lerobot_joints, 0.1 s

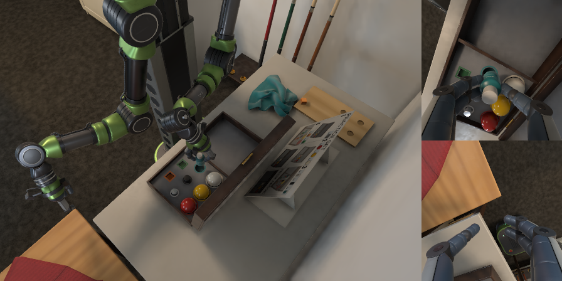R joints 102 9 102 41 -101 110, 62 -671 132, 0 0 -100, -94 34 0, 42, tips 0 -30 145, 12 29 146, -12 29 146. L joints -73 20 84 -41 -105 -94, 291 -237 115, 0 0 -100, 92 39 0, 27, tips 0 22 144, 12 -22 146, -12 -23 146. Torso joints 690. Base. Camera 683 -572 1120, -35 36 -86, 74 67 -3
{"right_j1.pos": 101.5, "right_j2.pos": 9.4, "right_j3.pos": 101.8, "right_j4.pos": 40.6, "right_j5.pos": -100.6, "right_j6.pos": 110.0, "right_grip.pos": 33, "right_thumb_x.pos": 0.0, "right_thumb_y.pos": -29.8, "right_thumb_z.pos": 145.4, "right_index_x.pos": 11.5, "right_index_y.pos": 29.1, "right_index_z.pos": 146.5, "right_middle_x.pos": -11.5, "right_middle_y.pos": 29.1, "right_middle_z.pos": 146.5, "left_j1.pos": -73.3, "left_j2.pos": 19.9, "left_j3.pos": 84.1, "left_j4.pos": -41.4, "left_j5.pos": -104.7, "left_j6.pos": -94.4, "left_grip.pos": 22, "left_thumb_x.pos": 0.0, "left_thumb_y.pos": 22.1, "left_thumb_z.pos": 144.3, "left_index_x.pos": 11.5, "left_index_y.pos": -22.1, "left_index_z.pos": 146.0, "left_middle_x.pos": -11.5, "left_middle_y.pos": -22.5, "left_middle_z.pos": 146.1, "t1.pos": 690.5, "forward.pos": 0.0, "left.pos": 0.0, "turn_left.pos": 0.0}

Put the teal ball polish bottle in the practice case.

{"right_j1.pos": 101.5, "right_j2.pos": 9.3, "right_j3.pos": 101.9, "right_j4.pos": 40.6, "right_j5.pos": -100.6, "right_j6.pos": 110.0, "right_grip.pos": 33, "right_thumb_x.pos": 0.0, "right_thumb_y.pos": -30.3, "right_thumb_z.pos": 145.0, "right_index_x.pos": 11.5, "right_index_y.pos": 29.4, "right_index_z.pos": 146.5, "right_middle_x.pos": -11.5, "right_middle_y.pos": 29.4, "right_middle_z.pos": 146.5, "left_j1.pos": -73.8, "left_j2.pos": 20.5, "left_j3.pos": 78.9, "left_j4.pos": -40.4, "left_j5.pos": -101.3, "left_j6.pos": -90.6, "left_grip.pos": 10, "left_thumb_x.pos": 0.0, "left_thumb_y.pos": 11.9, "left_thumb_z.pos": 140.9, "left_index_x.pos": 11.5, "left_index_y.pos": -12.5, "left_index_z.pos": 143.1, "left_middle_x.pos": -11.5, "left_middle_y.pos": -12.7, "left_middle_z.pos": 143.2, "t1.pos": 690.5, "forward.pos": -0.1, "left.pos": 0.0, "turn_left.pos": 0.0}
